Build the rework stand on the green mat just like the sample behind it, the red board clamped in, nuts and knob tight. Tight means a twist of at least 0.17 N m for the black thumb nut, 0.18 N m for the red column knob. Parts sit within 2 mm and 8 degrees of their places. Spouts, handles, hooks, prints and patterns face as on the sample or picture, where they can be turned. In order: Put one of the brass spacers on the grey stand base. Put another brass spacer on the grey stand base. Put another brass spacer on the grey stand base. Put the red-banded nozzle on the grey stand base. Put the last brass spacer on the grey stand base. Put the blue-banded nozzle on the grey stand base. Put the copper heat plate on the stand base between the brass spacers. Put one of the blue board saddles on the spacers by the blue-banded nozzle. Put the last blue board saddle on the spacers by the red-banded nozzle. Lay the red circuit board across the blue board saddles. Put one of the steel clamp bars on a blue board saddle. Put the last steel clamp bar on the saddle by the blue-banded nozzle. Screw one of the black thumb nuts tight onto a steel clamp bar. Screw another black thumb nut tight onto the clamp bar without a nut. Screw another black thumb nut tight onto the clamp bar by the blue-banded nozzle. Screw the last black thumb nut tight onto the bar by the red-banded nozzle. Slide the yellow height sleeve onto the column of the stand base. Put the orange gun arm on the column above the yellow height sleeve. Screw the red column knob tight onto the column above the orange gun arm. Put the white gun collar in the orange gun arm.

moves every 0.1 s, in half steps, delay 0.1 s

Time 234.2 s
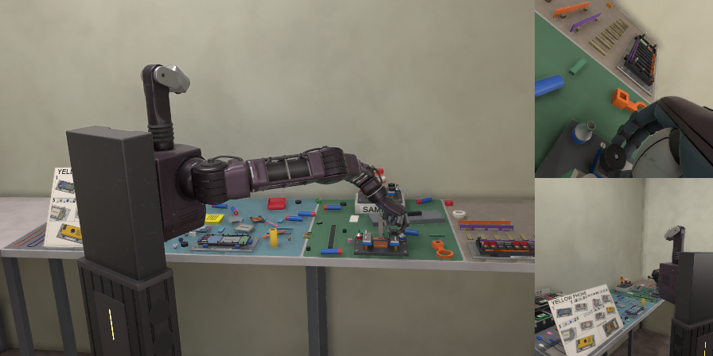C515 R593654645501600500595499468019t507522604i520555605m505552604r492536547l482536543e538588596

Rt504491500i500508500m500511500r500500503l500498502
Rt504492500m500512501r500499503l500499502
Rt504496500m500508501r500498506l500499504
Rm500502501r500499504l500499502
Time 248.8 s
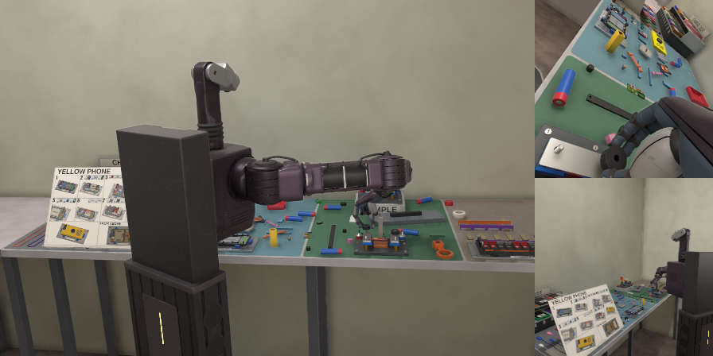C515 R571650650501600496414502550021t513521605i519555606m505553606r492533555l483533549e572590582

R499510498
R499510498
R497508499
R496506501
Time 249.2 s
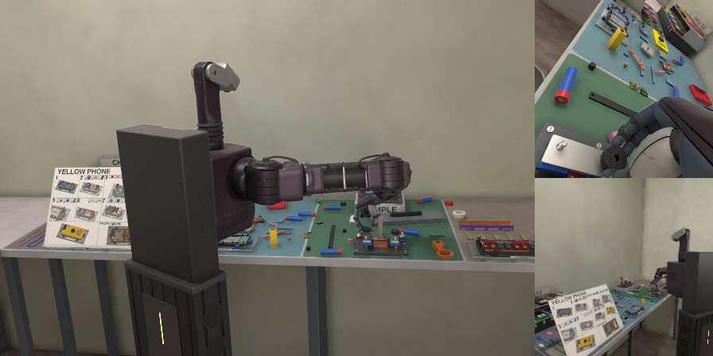C515 R571653650501600496414502550021t513521605i519555606m505553606r492533555l483533549e572592582

hold
R497500499
hold
hold
R483502490504500499500t500501500
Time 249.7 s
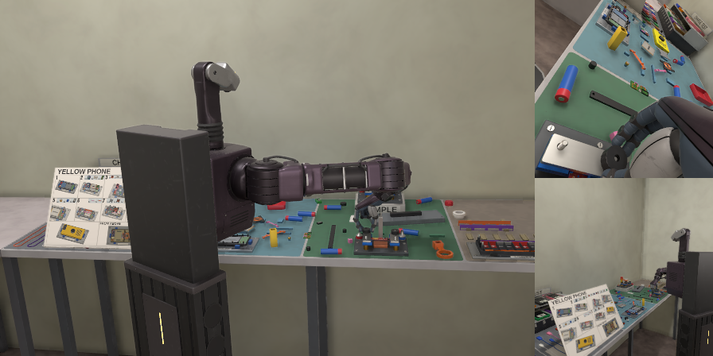C515 R571653650501600496414502550021t513521605i519555606m505553605r492533555l483533549e572592582

R471504479507500500500t499500500
R477502467506500501500t501500500i500501500m500501500
R493498466
R515500483t500502500i500502500m500503500
